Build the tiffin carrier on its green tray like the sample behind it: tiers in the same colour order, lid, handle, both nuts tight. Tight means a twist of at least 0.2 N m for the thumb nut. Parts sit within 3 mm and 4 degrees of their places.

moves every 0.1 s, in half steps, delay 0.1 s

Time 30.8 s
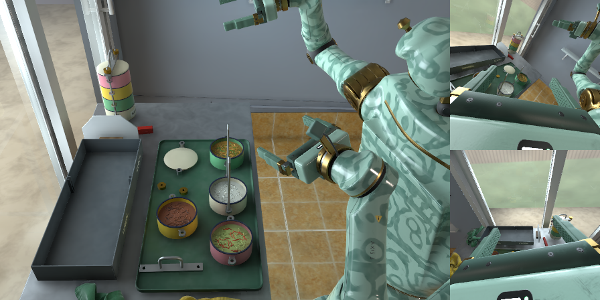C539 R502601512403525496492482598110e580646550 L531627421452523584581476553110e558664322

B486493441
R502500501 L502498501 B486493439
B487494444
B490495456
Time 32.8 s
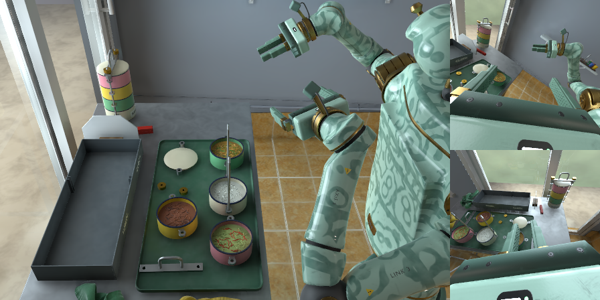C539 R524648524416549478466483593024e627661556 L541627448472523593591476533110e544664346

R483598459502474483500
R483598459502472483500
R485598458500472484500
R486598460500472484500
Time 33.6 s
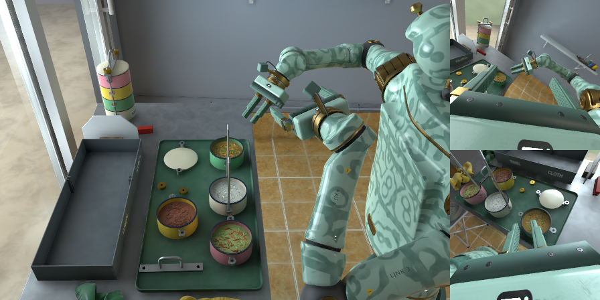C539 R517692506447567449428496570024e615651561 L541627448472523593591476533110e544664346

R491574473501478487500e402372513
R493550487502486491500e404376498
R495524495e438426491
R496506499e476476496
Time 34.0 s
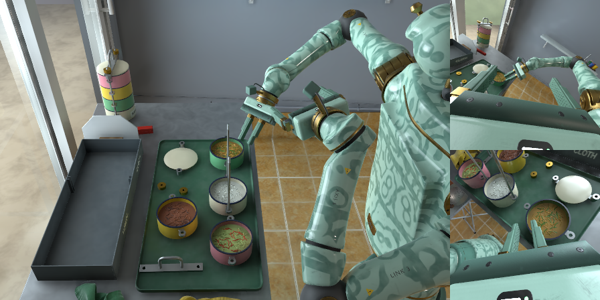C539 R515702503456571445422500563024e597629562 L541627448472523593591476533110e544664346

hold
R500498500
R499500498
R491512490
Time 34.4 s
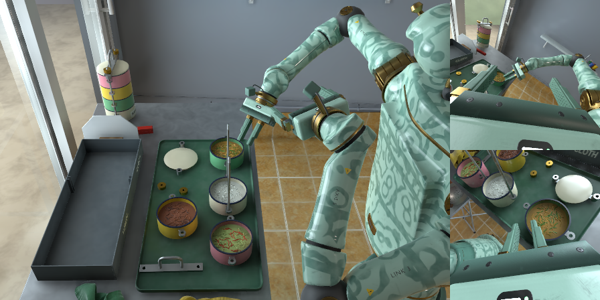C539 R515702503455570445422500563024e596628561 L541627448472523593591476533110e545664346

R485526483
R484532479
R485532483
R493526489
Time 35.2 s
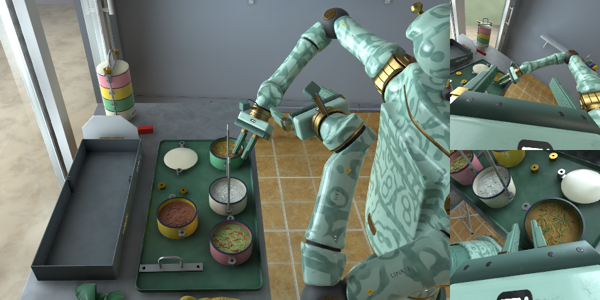C539 R511712498455570445422500563024e584628558 L541627448472523593591476533110e545664346

R500498500502500499476
hold
R501498498500500500500
hold
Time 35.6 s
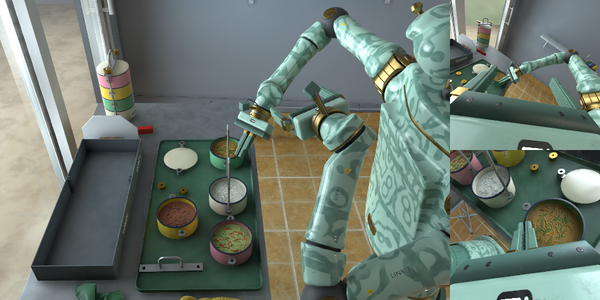C539 R511712498456571445422500563004e584627558 L541627448472523593591476533110e545664346

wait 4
R500498500
R500496500
hold
hold
hold
R502476499
R502452499500500500500
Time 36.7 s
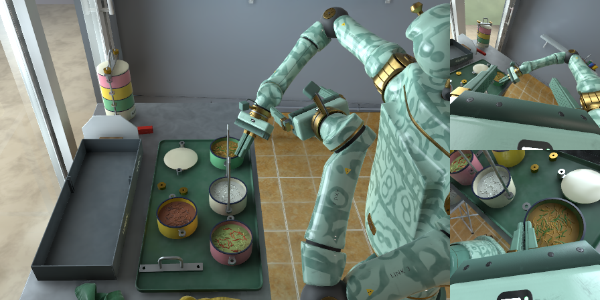C539 R511711498456571445422501563004e584626558 L541627448472523593591476533110e545664346

R500432500
R500422500
R500430500
R501446498
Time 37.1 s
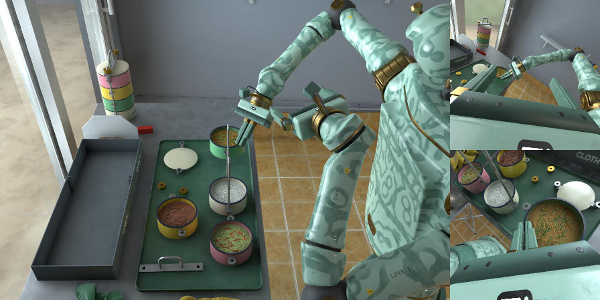C539 R511696498456571445422501563004e590619559 L541627448472523593591476533110e545664346

R499470498
hold
hold
hold
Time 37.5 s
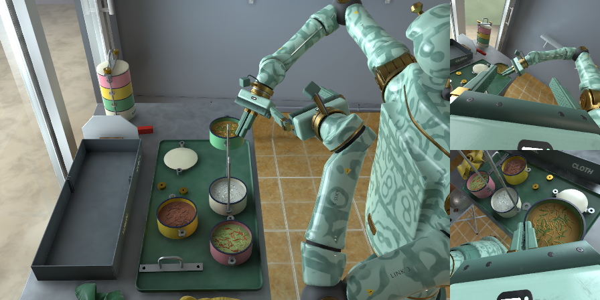C539 R511691498456571445422501563004e591617559 L541627448472523593591476533110e545664346

hold
R502496501
R501492502
R501486504501502502500e511506503
R500480508
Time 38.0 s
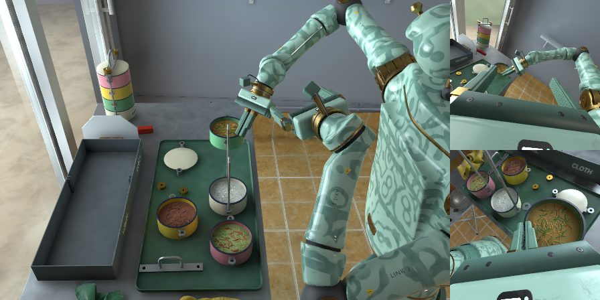C539 R511690498456571445422501563004e592618559 L541627448472523593591476533110e544664346

R501476510501502502500
R501472510501502502500e520504505
R503466510501504502500e524508506
R503460510e524512506
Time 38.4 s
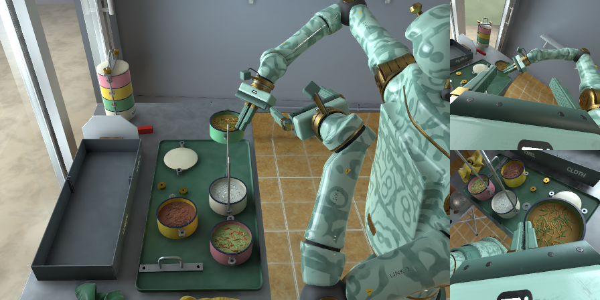C539 R511685501454571446424500565004e597619560 L541627448472523593591476533110e544664346

R502456508500502500500e522518507
R503452503500502500500e520534507
R503450497e519560510
R503460495501502502500e510576508
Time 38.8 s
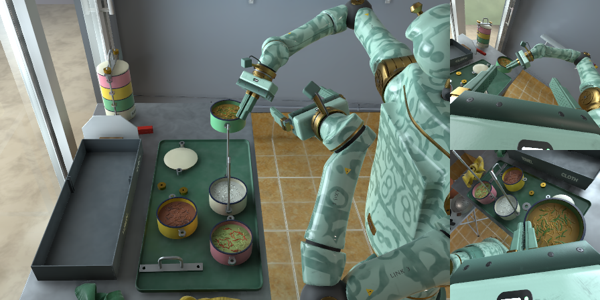C539 R512675502454571447425501566004e602627562 L541627448472523593591476533110e544664346

R501474498e502566501
R500476494e498536499
R499472490e491518498 Le496500501
R500464485500498500500e487516497
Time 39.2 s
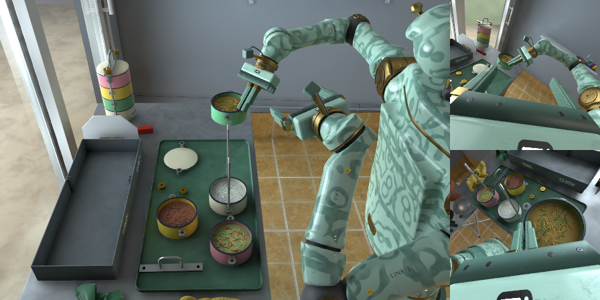C539 R512669501453571448426500567004e602636562 L541627449472523593591476533110e544664346

R501456481501496502500e483516496
R500454477501496502500e474518494
R498454476501496502500e469516493
R497452474499496502500e471512493
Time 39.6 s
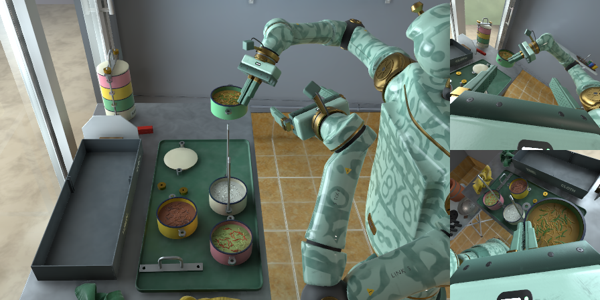C539 R512661497454572447424500566004e596640561 L541627448472523593591476533110e544664346

R501450473e469508492
R504450474501498502500e464504491
R502454475501496502500e464500491
R500458477e468496490
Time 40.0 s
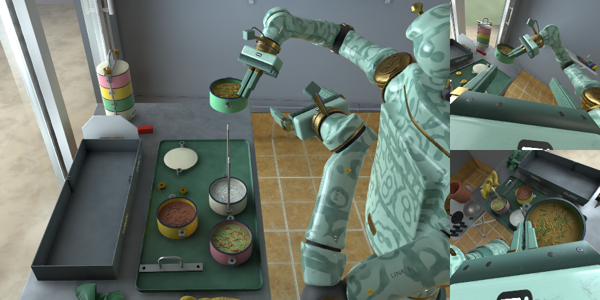C539 R512650492455571446423500564004e589642559 L541627448472523593591476533110e544664346

R503462479e473494491
R506466482e477492491
R505472486e481492492
R502480491e486492493
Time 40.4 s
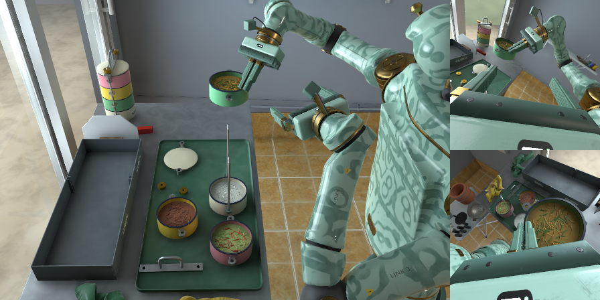C539 R512643487455571445423500563004e584640558 L541627448472523593591476533110e544664346

R503488495
hold
hold
hold
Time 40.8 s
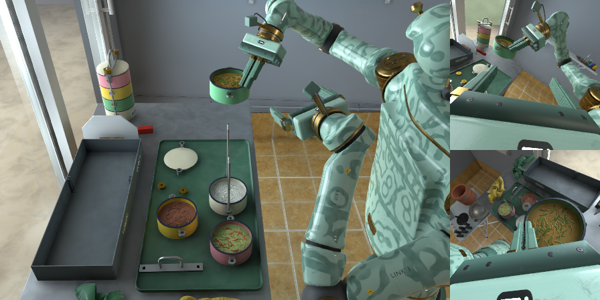C539 R513641486455571445423500563004e583640557 L541627448472523593591476533110e545664346

R508498473
R516500442
R522502418500498500500
R527504404
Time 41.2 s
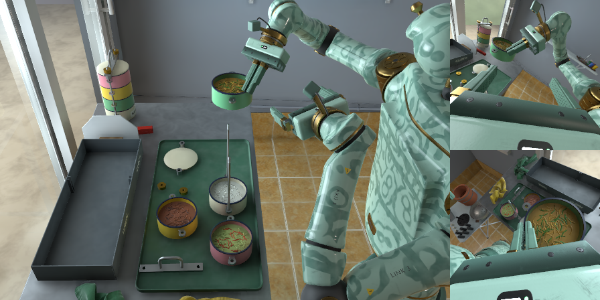C539 R515642475456571445422500563004e576642554 L541627448472523593591476533110e545664346

R528512400
R527520404
R524540419
R519560439501498502500
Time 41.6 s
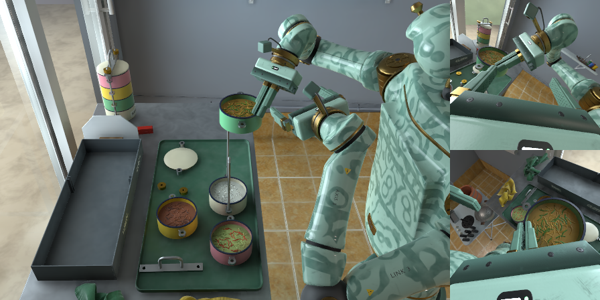C539 R521650453456571445422500563004e563645545 L541627448472523593591476533110e545664346

R512562468
R506552490
R502528501
hold
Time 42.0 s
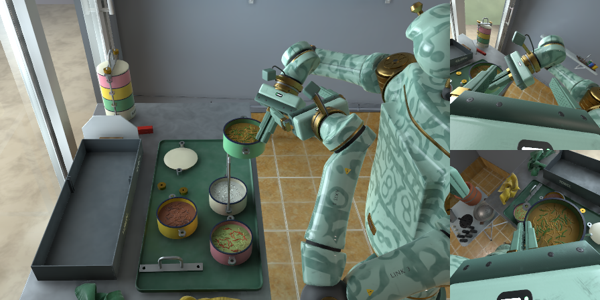C539 R522659450456571445422500562004e563651543 L541627449472523593591476533110e545664346

hold
hold
R480500503
R462500504500498500500
R455502503499498498500
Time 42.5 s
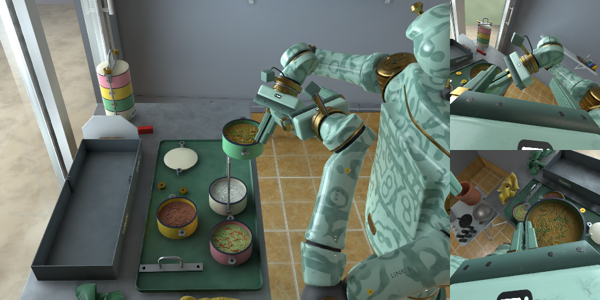C539 R518659451457571444421501562004e562652543 L541627448472523593591476533110e545664346

R460504504
R476508504
R494510502
R500510500
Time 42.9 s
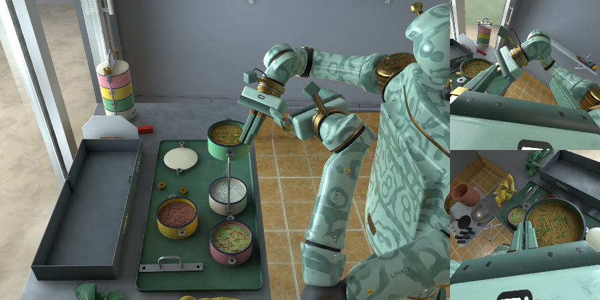C539 R512661451458571444421502561004e562653542 L541627448472523593591476533110e545664346

R502508499
R502508501
R502508501
hold
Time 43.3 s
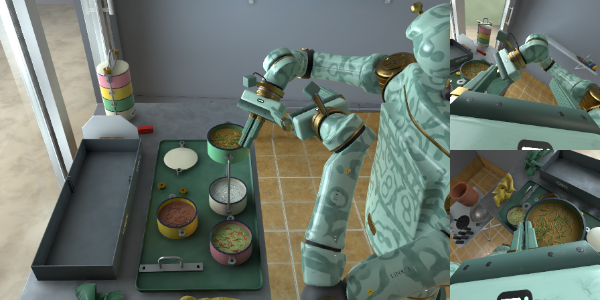C539 R512664451458571444421502562004e563654542 L541627448472523593591476533110e545664346

hold
hold
R502506499
R502516499
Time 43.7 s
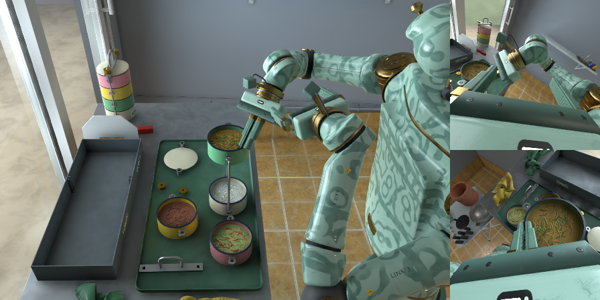C539 R512665451458571444421502562004e563655542 L541627448472523593591476533110e545664346

R500516500
R501512502
R502506501
hold
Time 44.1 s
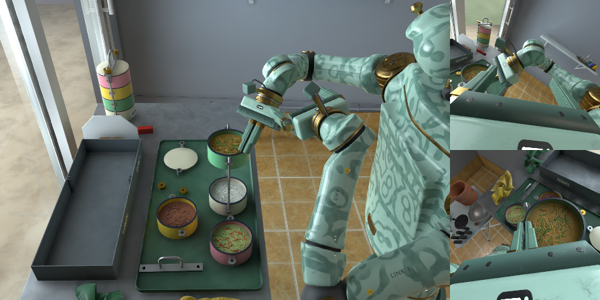C539 R512668451458571444421502562004e564656542 L541627448472523593591476533110e545664346

hold
hold
R500520500
R500544500
R502558501
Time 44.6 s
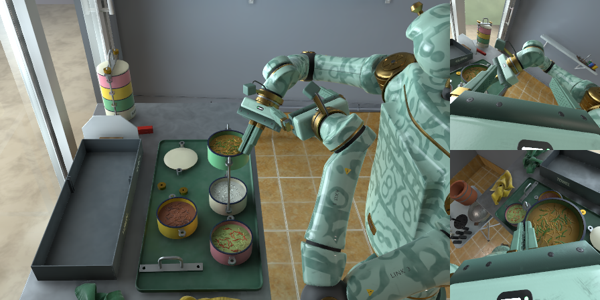C539 R512672451458571444421502561004e566659543 L541627448472523593591476533110e545664346

R502562501
R502564499
R502566499
R502562501
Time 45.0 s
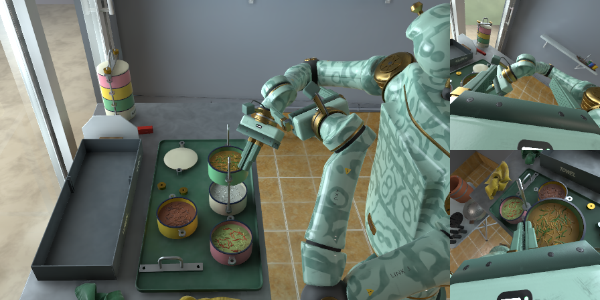C539 R512688451458571444421502561004e570665543 L541627448472523593591476533110e545664346

R502556501
R502540499
R500526500
R501516502
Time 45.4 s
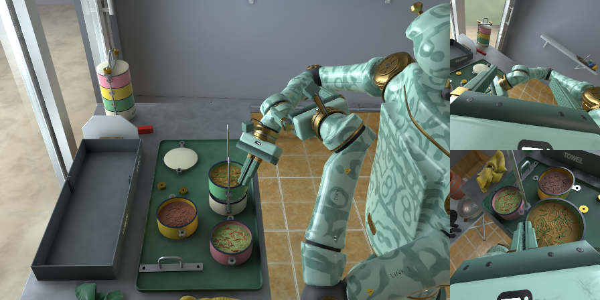C539 R512697451458571444421502562004e573669542 L541627448472523593591476533110e545664346

R502512501
hold
hold
hold
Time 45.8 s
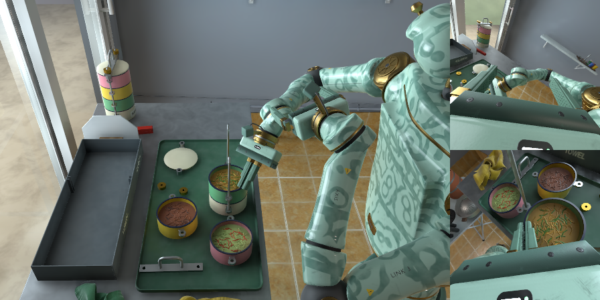C539 R512700451457571444421502562004e574670542 L541627448472523593591476533110e545664346

R500500500502498499520
hold
R502500499500500500500
hold
R500500500
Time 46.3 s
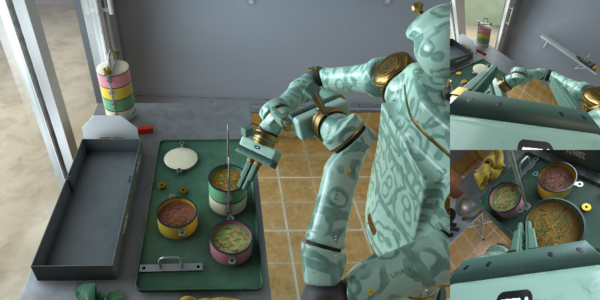C539 R512700451458571444421502561023e574670542 L541627448472523593591476533110e545664346

hold
hold
hold
R505472505 L471502499496498501460
R507444513 L437504498494496500460
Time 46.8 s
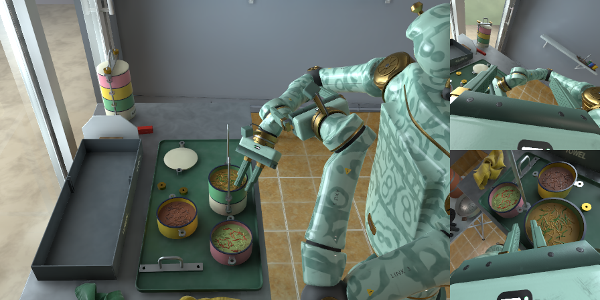C539 R512697452458571444421501561024e573669543 L538627448471524593591477534092e544663345

R503422518500502500500 L414504495492496500460e495488495
R495408520500506500500 L401506495488496501460e492484502
R489400521500508500500 L395508494487494499465e489480507
R488396524501508502500 L393508495487494499500e488476511
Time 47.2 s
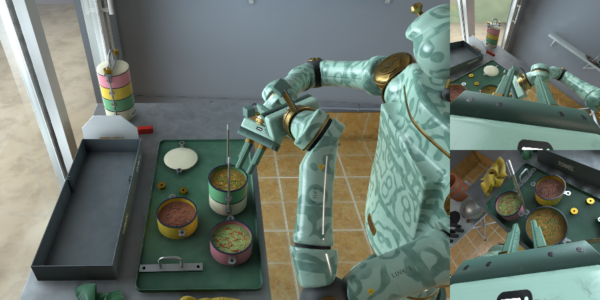C539 R512681456456571445423501564024e570660546 L520629448469531590590479538023e543660345

R481400532502510501500 L393508495488494501500e488474518
R472410544502510499500 L395510494488492501500e487476522
R464428561500510500500 L400526495486492502500
R456446576498510501500 L406546496485492500500
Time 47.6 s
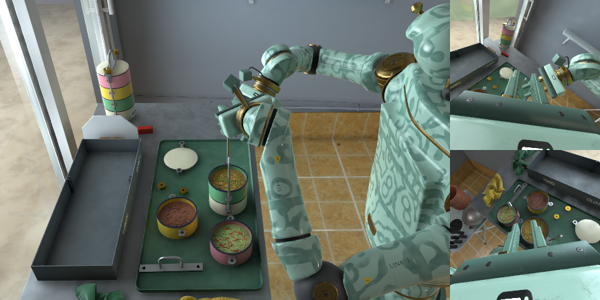C539 R507660464452572449428500569024e569650548 L496631447465539585588483544023e540655350

R450468587501508502500 L429570496485492500500
R449488590501508502500 L453592496484492502500
R449508590500510500500 L478604495486492502500
R450526587500510500500 L493608498488492501500
